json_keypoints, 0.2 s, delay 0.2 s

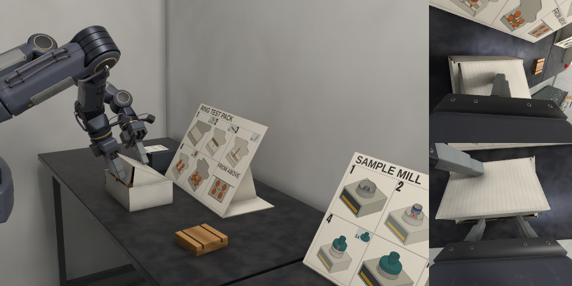R 491 -13 105, 34 0 -94, 0 -100 0, 70. L 603 24 113, 10 -62 -78, 0 -78 62, 0. Base. Camera -20 -1374 587, 52 81 -26, 84 -54 2
{"right": {"points": [450.4, -13.2, 217.5, 491.3, 31.4, 104.6, 491.2, -58.1, 104.7]}, "left": {"points": [591.1, 98.2, 206.6, 602.7, 16.2, 119.1, 602.8, 31.9, 106.7]}, "base": [0.0, 0.0, 0.000]}

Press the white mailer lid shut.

{"right": {"points": [447.8, -13.2, 210.2, 488.9, 31.5, 97.4, 488.8, -58.0, 97.4]}, "left": {"points": [586.6, 98.1, 199.3, 597.2, 16.6, 111.3, 597.2, 32.3, 99.0]}, "base": [0.0, 0.1, 0.000]}
